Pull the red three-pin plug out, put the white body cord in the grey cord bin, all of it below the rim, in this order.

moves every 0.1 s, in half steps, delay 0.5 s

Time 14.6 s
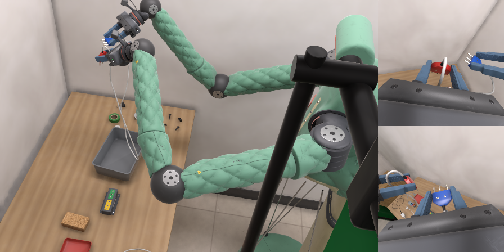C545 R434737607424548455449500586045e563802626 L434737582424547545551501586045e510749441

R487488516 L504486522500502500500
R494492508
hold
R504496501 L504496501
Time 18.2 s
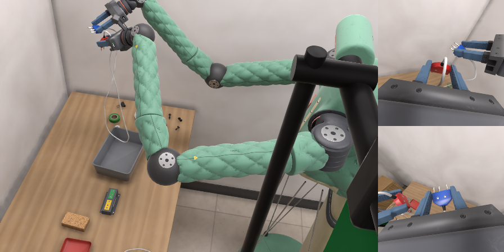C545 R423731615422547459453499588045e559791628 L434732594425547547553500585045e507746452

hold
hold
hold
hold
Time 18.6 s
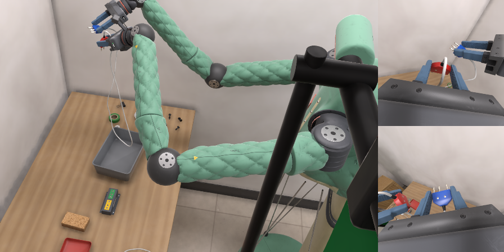C545 R423731615422547459453499588045e559791628 L434732594425547547553500585045e507746452

hold
hold
hold
hold
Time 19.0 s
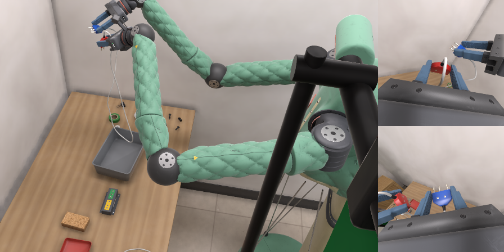C545 R423731615422547459453499588045e559791628 L434732594425547547553500585045e507746452

hold
hold
hold
hold
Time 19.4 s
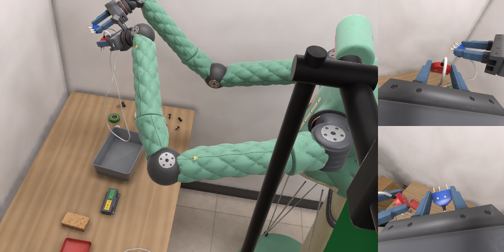C545 R423731615422547459453499588045e559791628 L434732594425547547553500585045e507746452

hold
hold
hold
hold
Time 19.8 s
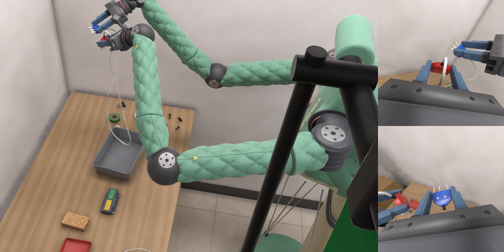C545 R423731615422547459453499588045e559791628 L434732594425547547553500585045e507746452

hold
hold
hold
hold
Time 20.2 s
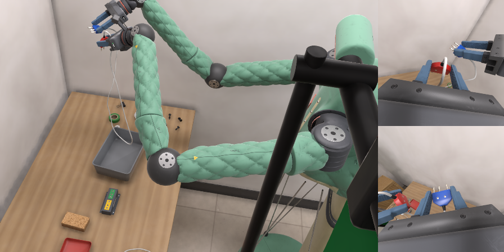C545 R423731615422547459453499588045e559791628 L434732594425547547553500585045e507746452

R512510497 L506508492
R521530493500498498500 L507520480
R531554486501496496500e517538502 L508534467
R541570481501494496500e525554502 L508544459500500498500
R546586480501492496500e532566496 L509548456
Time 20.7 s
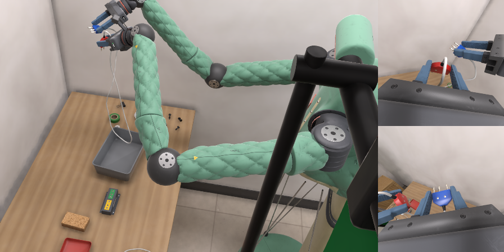C545 R423731615422547459453499588045e559791628 L434732594425547547553500585045e507746452

R548590479501492496500e535568493 L509548456
R548594479503492495500 L509548456498500499500
R545594480503492495500 L508548459
R541596481501492496500 L508548457
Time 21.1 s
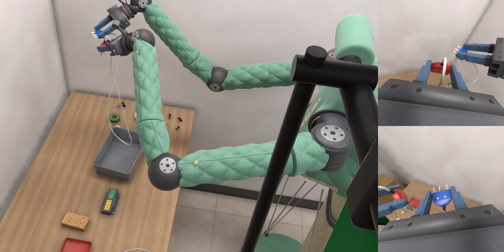C545 R429743612424549457451500587045e563802628 L435739587425547547553500585045e509750444

R537600484501492496500 L509548456500500498500
R531602486501492496500e540552496 L509548454
R528602487501492498500e539546498 L508548457
R523602486501492498500e538542494 L508550457498500499500
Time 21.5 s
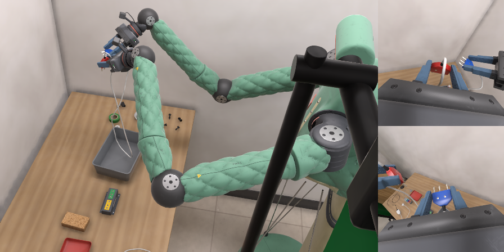C545 R437761607427552454447500585045e573819627 L436749578425548546553500585045e513755434

R519600487501492498500 L509548456
R515604488501492498500 L509550454
R509604487501492498500 L508548459
R505602486503492497500 L508538467500500498500
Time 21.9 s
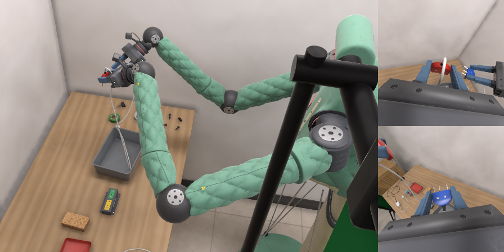C545 R445786603432554451441500581045e583832625 L437762566426549546553500585045e517761424

R499604488503492497500 L506526476
R493602489501492498500e506508492 L503512489
R484602487501492498500e496500493
R477598489501492498500
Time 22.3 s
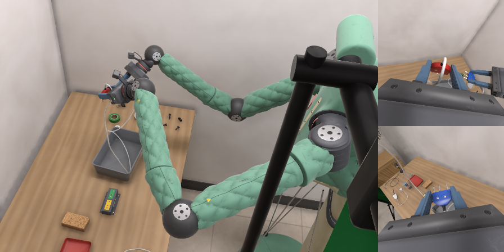C545 R447809600436556447436500577045e592842623 L438773557426549546553500585045e523765414

R470594489501492498500
R462592487504492499500 L504496501
R460590488504494499500
R466596496505494497500
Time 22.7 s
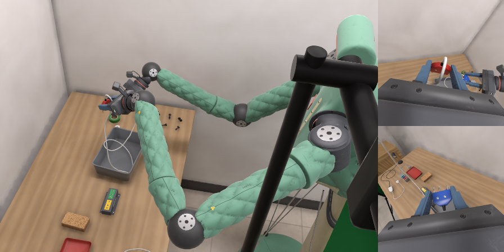C545 R445833597441559444432501573045e596846621 L438777553426550546553500585045e525766411

R477596506507494494500 L504496501
R495598520512496489500
R513600534518500483500e470468514
R524596539522500482500e475470517
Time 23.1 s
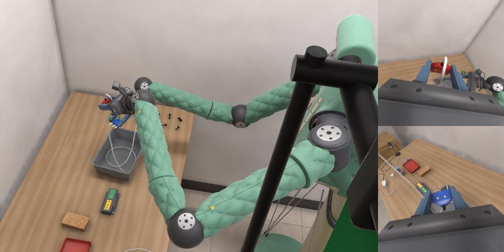C545 R437852594445560442427500569045e592843617 L438777553426550546553500585045e525766411

R526594537522500482500e473468509
R521584526517500485500
R515578519512500489500
R509572510511500493500
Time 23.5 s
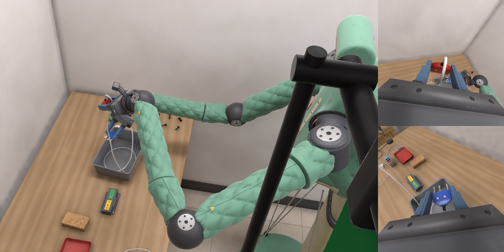C545 R433874596452567444425501566045e588839618 L438777553427550546553500585045e525766411

R508568506511500493500
R507554502507500494500
R509538502505502495500
R507516502
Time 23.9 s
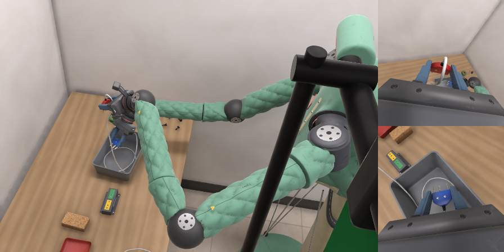C545 R437895603461580454425501566045e586837620 L439777553426550546553500585045e525766411

hold
hold
hold
hold
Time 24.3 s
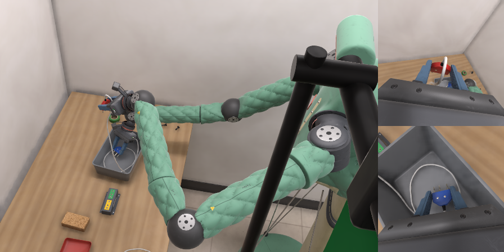C545 R438909604465584459425501566045e582833617 L438777553427550546553500585045e525766411

hold
R502494500
L502496500
hold
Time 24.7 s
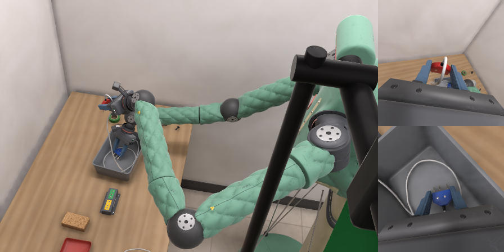C545 R438911604465585460425501567045e582833617 L439777553426550546553500585045e525766411

R504496501
L505496503
hold
R504496501500500502519
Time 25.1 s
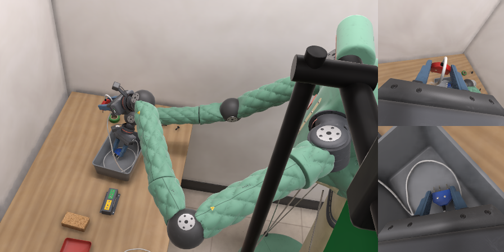C545 R438911604465585460425501567045e581833617 L438777553426550546553500585045e525766411

hold
hold
hold
R507484502498500500500 L503498512
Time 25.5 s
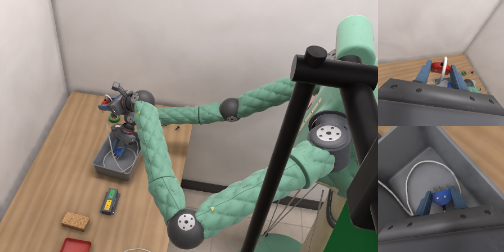C545 R438911604465585460425501567045e581833616 L438777553426550546553500585045e525766411

R507468504499502502500 L503498526
R508444508497504505500 L501498551
R512418514494506508500 L499498577498498499500
R526408520490508509500e532524529 L498500598
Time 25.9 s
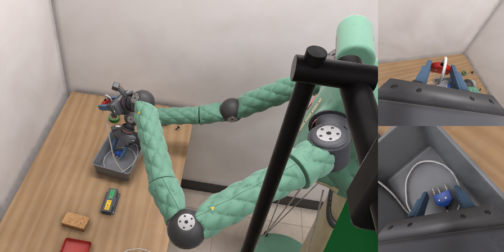C545 R438911604465585460425500567064e581833616 L438777553426550546553500585045e525766411

R545408532490510511500 L496502606
R565420543490510511500 L497502608500500498500
R578438548490508509500 L498500604
R586450552490508509500 L500502605500500498500
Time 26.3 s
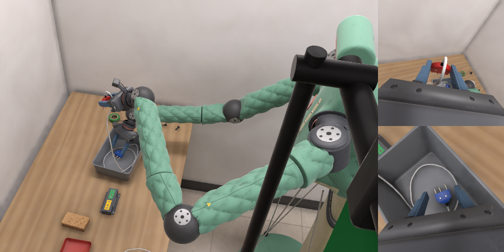C545 R439900605461583460427499569064e588839620 L438778563427551545553500585045e520767421

R588458552492508510500 L500508603498500499500
R588460554492508510500 L503522600498500499500
R589460556490508509500e576528530 L508542595
R589460556490508509500 L513562581500500498500
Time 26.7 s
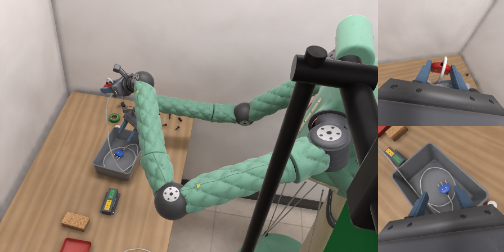C545 R454882615451576457433499574064e605851628 L436779589427552545552500585045e512769442

R589458556492508508500 L519578565497500497500
R586460552492508508500 L523586548497500497500
R581460551492508508500 L523592533
R571466542494506508500 L522602521499500496500
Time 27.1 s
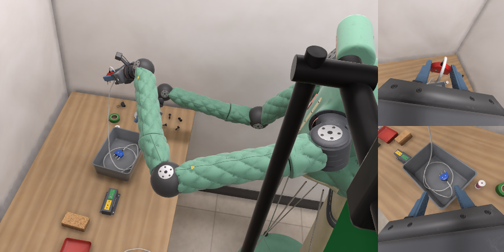C545 R470875625444571457438499578064e625860634 L436784608428554544552500585045e508771462

R551476528495504505500 L520600513499500496500
R529486515497502503500 L517600504
R512494505 L516604496497500497500
L514606488
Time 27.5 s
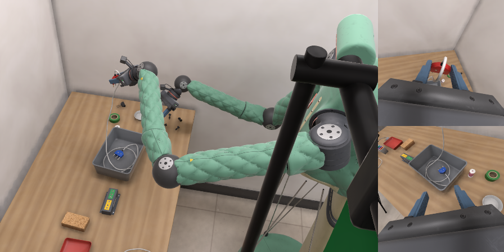C545 R489866638437564457443499582064e644866639 L440804620429556543552501585045e510780473

R501496498 L512600482499500496500
L511600472499500496500
L512598466497500495500
L510596460493500489500
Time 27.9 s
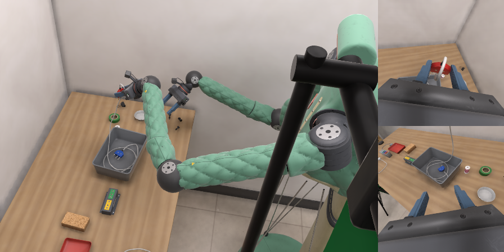C545 R496863642434561457445500583064e651867640 L444830622431559542552501585045e513791476

L510598450489500480500
L508596442485500475500
L507590438483500473500
L506588436483500473500
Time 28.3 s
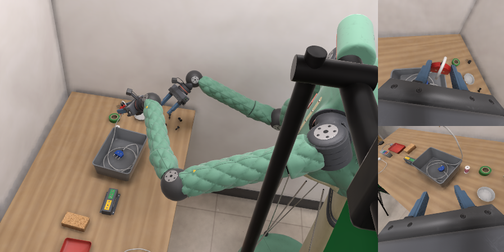C545 R496863642434561456445500583064e651867640 L446852616434563540552500585045e517800473

L506590436485500473500
L505586441485500473500
L504572451483500473500
L505566462482500471500
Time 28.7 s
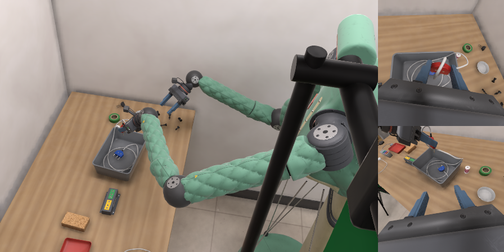C545 R496863642434561456445500583064e651867640 L447871605444576534552500585045e519803469

L502560468482500470500
L501556473480500470500
L502554475480500470500
L502550477483500473500
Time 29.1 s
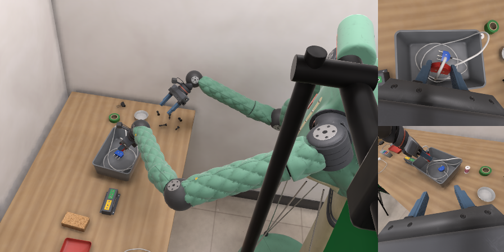C545 R496863642434562457445500583064e651867640 L447892592463590522552500585045e520805469

L501538481486500477500
L503522487490500486500
L502506493497500495500
hold
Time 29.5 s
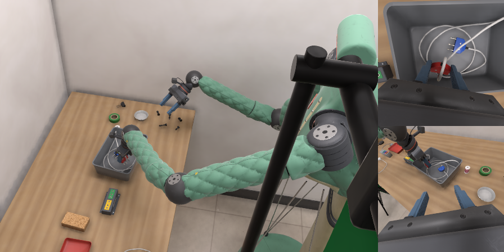C545 R496863642434562456445500583064e651867640 L447904587482598511552500585045e520806479

L501496498
hold
hold
hold
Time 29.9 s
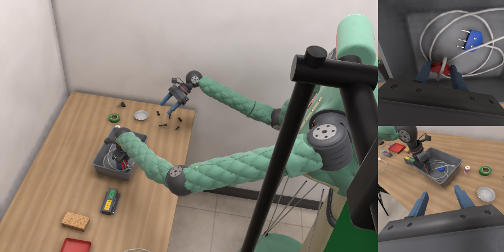C545 R496863642434561456445500583064e651867640 L447910585494600504552500585045e521808487

R501498496
hold
hold
hold
L504496499500500500519
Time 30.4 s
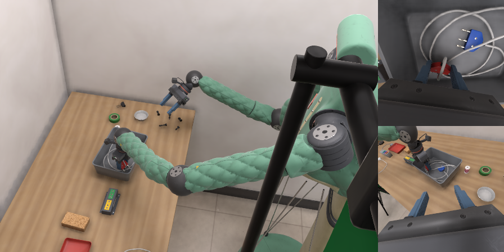C545 R496863642434561456445500583064e651867640 L447910585494600504552500585045e521808487

hold
hold
L501496498
hold
hold
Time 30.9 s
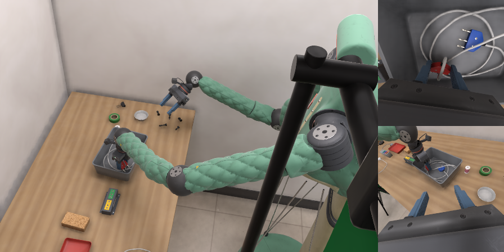C545 R496863642434561456445500583064e651867640 L447910585494600504552500585045e521808487

L501488498500500502500
L501476498504500507500
L501456498508500515500
L505436495513500519500
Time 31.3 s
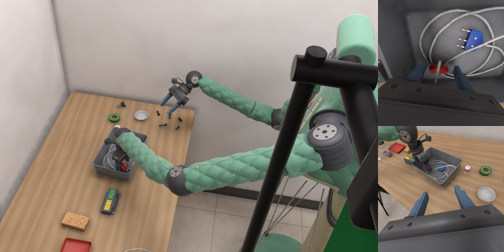C545 R496863642434561456445500583064e651867640 L447910585494600504552500585064e521808487

R501496496 L508422490516500523500
L514418482517500527500e493478425
L521422476518500529500e498480420
L527428468518500529500
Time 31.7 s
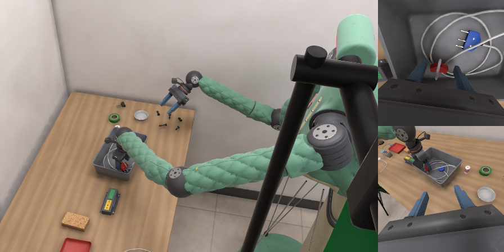C545 R496863642434561456445500583064e651867640 L447905585488599506552501585064e520807481

R502498500 L535436460518500529500
L542440454518500529500
L547444449520500528500
L546446447518500529500
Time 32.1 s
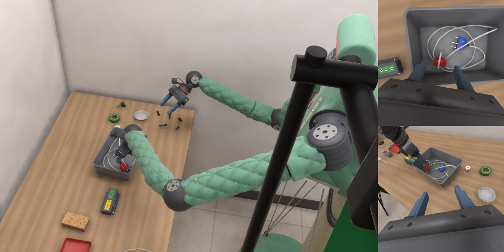C545 R496863642434561456445500583064e651867640 L451887580466592520552501585064e519801460

L546448447518500529500
L545448449517500527500
R502498501 L537458458514502523500
L526470471510500516500
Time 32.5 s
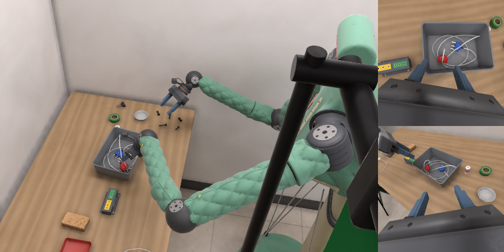C545 R496863642434561456445500583064e651867640 L459874570448579532552500585064e524800438

L516484483504500509500
L507492496501500506500
L502498501500500502500
hold
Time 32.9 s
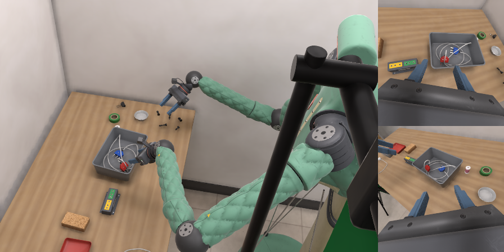C545 R496863641434562457445500583064e650867640 L467865561436566540552500585064e533801419

L502496500
L500500502498500499460
L494506510496500493460
L485516522492498484460
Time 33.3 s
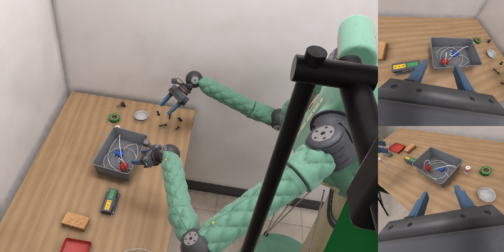C545 R496863642434562456445500583064e650867640 L469863559433562541552500585064e535802416

L475528533486498477469
L469534539482498471500
L467534541481498468500
L467534541479498466500
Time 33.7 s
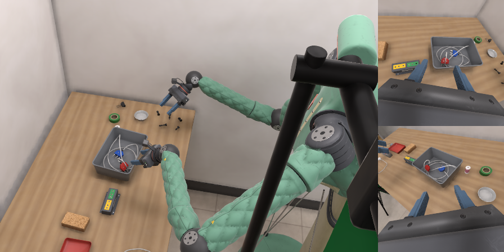C545 R496863641434562457445500583064e650867640 L467864560435565540552500585037e534802417

L469534541479498466500
L471532538481496468500
L469532541481496468500
L470534537482498470500
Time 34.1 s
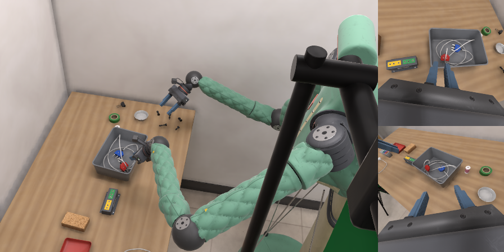C545 R496864642434562456445500583064e650867640 L461872567449580531551500586016e525798432

L477534531484498471500
L481542523486498477500
L484550517490500486500
L490556509496500493500
